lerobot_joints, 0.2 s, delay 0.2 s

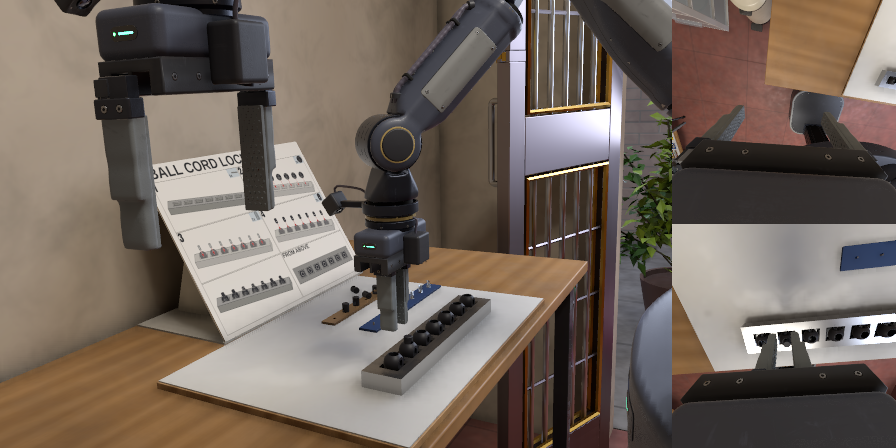R joints -18 46 0 99 -28 45 45, 461 -66 78, 0 0 -100, -9 -100 0, 19. L joints -4 9 -14 92 -18 77 -6, 418 342 297, 0 0 -100, 0 -100 0, 110. Torso joints 508. Camera 151 675 369, 45 -87 -20, -89 -45 -5
{"right_j1.pos": -18.2, "right_j2.pos": 46.4, "right_j3.pos": 0.5, "right_j4.pos": 99.1, "right_j5.pos": -28.0, "right_j6.pos": 44.7, "right_j7.pos": 45.4, "right_grip.pos": 18, "left_j1.pos": -4.4, "left_j2.pos": 9.2, "left_j3.pos": -14.0, "left_j4.pos": 91.8, "left_j5.pos": -18.1, "left_j6.pos": 76.6, "left_j7.pos": -5.5, "left_grip.pos": 100, "t1.pos": 507.6}

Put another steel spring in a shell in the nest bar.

{"right_j1.pos": -3.6, "right_j2.pos": 42.6, "right_j3.pos": -0.1, "right_j4.pos": 94.9, "right_j5.pos": -27.7, "right_j6.pos": 47.3, "right_j7.pos": 28.5, "right_grip.pos": 18, "left_j1.pos": -4.4, "left_j2.pos": 9.1, "left_j3.pos": -14.0, "left_j4.pos": 91.8, "left_j5.pos": -18.1, "left_j6.pos": 76.6, "left_j7.pos": -5.5, "left_grip.pos": 100, "t1.pos": 507.7}
